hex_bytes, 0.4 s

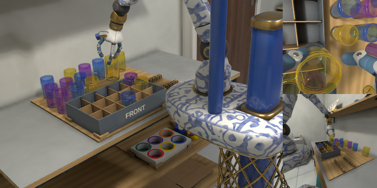R -186 557 1573, -33 94 10, -21 -18 96, 61, tips 0 -43 146, 24 14 144, -37 24 146. Base. Camera 803, -2 43 90, 100 5 0

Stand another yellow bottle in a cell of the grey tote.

83B47F769800800800ADB800800800800800800800800800800800800
